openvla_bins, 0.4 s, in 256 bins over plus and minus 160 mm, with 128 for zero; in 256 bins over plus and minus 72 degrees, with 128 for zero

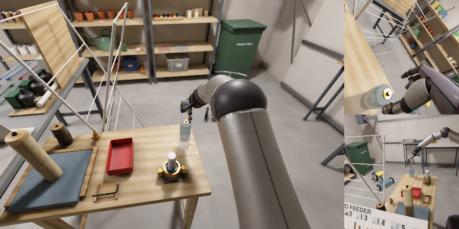R 64 4 743, -2 76 65, -40 -60 69, 48, tips 13 -2 104, 13 80 105, 5 36 62, -8 34 55. Base. Camera 652, 0 -75 -66

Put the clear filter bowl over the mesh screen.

128 127 129 128 128 128 152 128 128 128 128 128 128 128 128 128 128 128 128 128 128 128
